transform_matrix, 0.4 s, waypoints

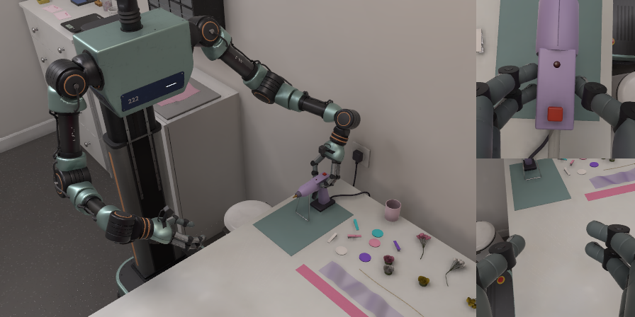R 470 -116 942, 19 84 -50, 97 -23 0, 59, tips 0 -39 145, 12 38 146, -12 38 147. L 479 398 864, 0 -51 -86, -100 0 0, 29, tips 0 23 145, 12 -23 146, -12 -23 147. Camera 1469 -655 2030, -65 47 -59, 62 79 -6
right matrix: 0.114 0.974 0.195 0.470 0.487 -0.226 0.844 -0.116 0.866 -0.002 -0.500 0.942; gripper: 0.059; thumb: 0.000 -0.039 0.145; index: 0.012 0.038 0.146; middle: -0.012 0.038 0.147
left matrix: -0.001 -1.000 -0.004 0.479 -0.859 0.002 -0.512 0.398 0.512 0.003 -0.859 0.864; gripper: 0.029; thumb: 0.000 0.023 0.145; index: 0.012 -0.023 0.146; middle: -0.012 -0.023 0.147

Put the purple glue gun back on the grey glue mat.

right matrix: 0.114 0.975 0.193 0.470 0.485 -0.224 0.845 -0.116 0.867 -0.003 -0.498 0.942; gripper: 0.060
left matrix: 0.001 -1.000 -0.010 0.479 -0.859 0.005 -0.512 0.398 0.512 0.009 -0.859 0.864; gripper: 0.049; thumb: 0.000 0.035 0.145; index: 0.012 -0.032 0.146; middle: -0.012 -0.033 0.147
